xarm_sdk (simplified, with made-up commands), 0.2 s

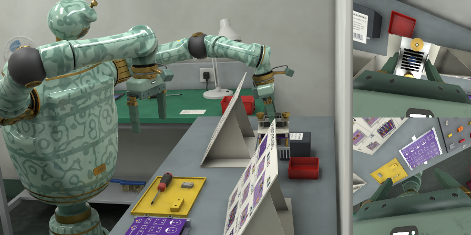R 465 -120 345, 0 0 -100, 0 -100 0, 110. L 611 357 225, 17 8 -98, 37 -93 -1, 66. Base. Camera 1280 -1210 754, -53 80 -29, 84 53 -8
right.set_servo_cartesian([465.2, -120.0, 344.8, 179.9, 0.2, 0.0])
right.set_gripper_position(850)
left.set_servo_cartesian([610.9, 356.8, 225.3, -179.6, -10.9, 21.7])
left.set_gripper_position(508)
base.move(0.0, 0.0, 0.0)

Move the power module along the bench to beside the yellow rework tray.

right.set_servo_cartesian([464.2, -120.8, 345.2, 179.9, 0.1, 0.0])
left.set_servo_cartesian([609.7, 356.0, 230.5, -179.5, -11.1, 21.7])
left.set_gripper_position(429)
base.move(0.1, -0.2, 0.0)
